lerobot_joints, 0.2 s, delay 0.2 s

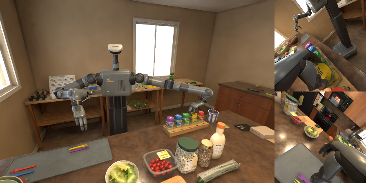R joints 17 68 -20 133 53 -70 34, 519 -217 204, 1 1 -100, 94 35 1, 70, tips 17 3 124, 27 90 125, 6 90 125, -13 40 67. L joints 15 76 2 37 99 -114 -125, 309 696 127, 0 -1 -100, -9 100 -1, 49, tips 18 -12 124, 26 -77 124, 6 -78 125, -13 -42 57. Torso joints 781. Base. Camera 1322 37 701, -94 12 -32, 13 99 1
{"right_j1.pos": 16.9, "right_j2.pos": 68.3, "right_j3.pos": -19.7, "right_j4.pos": 133.0, "right_j5.pos": 53.3, "right_j6.pos": -69.8, "right_j7.pos": 34.0, "right_grip.pos": 73, "right_thumb_x.pos": 17.2, "right_thumb_y.pos": 3.4, "right_thumb_z.pos": 123.7, "right_index_x.pos": 27.5, "right_index_y.pos": 89.5, "right_index_z.pos": 124.6, "right_middle_x.pos": 5.6, "right_middle_y.pos": 90.3, "right_middle_z.pos": 124.6, "right_ring_x.pos": -13.1, "right_ring_y.pos": 40.3, "right_ring_z.pos": 66.5, "left_j1.pos": 15.5, "left_j2.pos": 76.3, "left_j3.pos": 2.3, "left_j4.pos": 36.9, "left_j5.pos": 98.6, "left_j6.pos": -114.2, "left_j7.pos": -125.4, "left_grip.pos": 51, "left_thumb_x.pos": 18.4, "left_thumb_y.pos": -11.6, "left_thumb_z.pos": 123.6, "left_index_x.pos": 26.3, "left_index_y.pos": -76.7, "left_index_z.pos": 124.2, "left_middle_x.pos": 5.6, "left_middle_y.pos": -77.6, "left_middle_z.pos": 124.5, "left_ring_x.pos": -13.5, "left_ring_y.pos": -42.2, "left_ring_z.pos": 56.6, "t1.pos": 781.1, "forward.pos": 0.0, "left.pos": 0.0, "turn_left.pos": 0.0}

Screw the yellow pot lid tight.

{"right_j1.pos": 17.3, "right_j2.pos": 68.1, "right_j3.pos": -20.0, "right_j4.pos": 132.6, "right_j5.pos": 53.4, "right_j6.pos": -69.9, "right_j7.pos": 33.9, "right_grip.pos": 73, "right_thumb_x.pos": 17.3, "right_thumb_y.pos": 3.5, "right_thumb_z.pos": 123.7, "right_index_x.pos": 27.6, "right_index_y.pos": 89.4, "right_index_z.pos": 124.6, "right_middle_x.pos": 5.6, "right_middle_y.pos": 90.5, "right_middle_z.pos": 124.6, "right_ring_x.pos": -13.2, "right_ring_y.pos": 40.3, "right_ring_z.pos": 66.6, "left_j1.pos": 21.5, "left_j2.pos": 76.6, "left_j3.pos": -6.3, "left_j4.pos": 32.4, "left_j5.pos": 99.3, "left_j6.pos": -115.6, "left_j7.pos": -131.1, "left_grip.pos": 35, "left_thumb_x.pos": 18.1, "left_thumb_y.pos": -34.1, "left_thumb_z.pos": 120.6, "left_index_x.pos": 25.4, "left_index_y.pos": -66.3, "left_index_z.pos": 122.6, "left_middle_x.pos": 5.6, "left_middle_y.pos": -66.8, "left_middle_z.pos": 121.6, "left_ring_x.pos": -13.3, "left_ring_y.pos": -41.4, "left_ring_z.pos": 57.1, "t1.pos": 781.4, "forward.pos": 0.0, "left.pos": 0.0, "turn_left.pos": 0.0}
